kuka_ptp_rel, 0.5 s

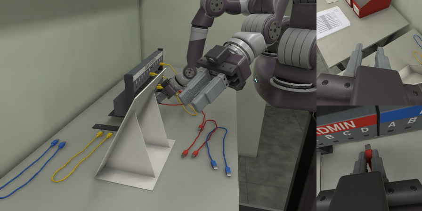R joints -21 52 25 95 25 -37 -6, 557 -61 90, 71 -1 -71, -1 -100 1, 14. L joints 55 -3 23 132 -9 -31 4, 319 526 364, 55 64 -53, 76 -65 -1, 29. Torso joints 788. Base. Camera 263 987 563, 24 -88 -41, -97 -26 -1

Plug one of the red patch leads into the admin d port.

R: PTP_REL {A1 1.00, A2 1.77, A3 -2.02, A4 -3.20, A5 0.91, A6 3.17, A7 -2.31}
R: GRIP(0.0)
L: PTP_REL {A1 0.03, A2 -0.01, A3 0.00, A4 0.02, A5 -0.05, A6 -0.01, A7 0.04}
